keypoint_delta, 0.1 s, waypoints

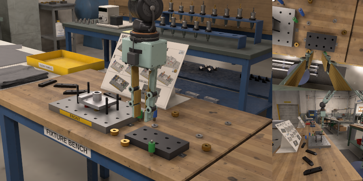R 25 446 1112, -1 100 1, 74 1 -67, 39. Camera 1436, 0 32 95, 100 -1 0

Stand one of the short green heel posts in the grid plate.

R525538457502501498502499498
